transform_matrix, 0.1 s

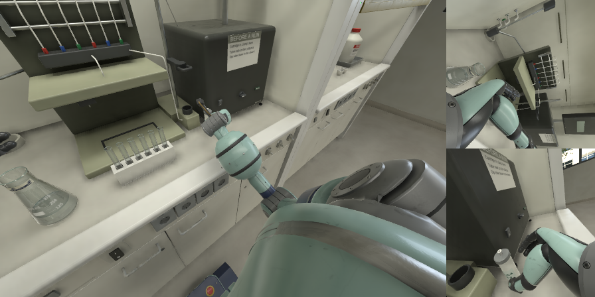R 620 -412 94, 78 -2 -63, -2 -100 1, 56, tips 15 11 124, 21 82 125, 4 82 125, -12 83 122. L 472 98 350, 20 -97 17, -91 -12 40, 96, tips 15 12 123, 21 -106 124, 4 -106 125, -13 -107 122. Camera 114 -53 500, 56 -47 -68, -63 -77 1
right matrix: 0.626 -0.017 0.780 0.620 -0.006 -1.000 -0.017 -0.412 0.780 0.006 -0.626 0.094; gripper: 0.056; thumb: 0.015 0.011 0.124; index: 0.021 0.082 0.125; middle: 0.004 0.082 0.125; ring: -0.012 0.083 0.122
left matrix: 0.367 -0.909 0.198 0.472 0.235 -0.115 -0.965 0.098 0.900 0.401 0.172 0.350; gripper: 0.096; thumb: 0.015 0.012 0.123; index: 0.021 -0.106 0.124; middle: 0.004 -0.106 0.125; ring: -0.013 -0.107 0.122

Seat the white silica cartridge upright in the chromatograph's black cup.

right matrix: 0.624 -0.017 0.781 0.638 -0.006 -1.000 -0.018 -0.413 0.781 0.007 -0.624 0.081; gripper: 0.049; thumb: 0.015 0.014 0.124; index: 0.021 0.079 0.125; middle: 0.004 0.081 0.125; ring: -0.012 0.081 0.122
left matrix: 0.366 -0.909 0.197 0.472 0.236 -0.115 -0.965 0.098 0.900 0.400 0.172 0.350
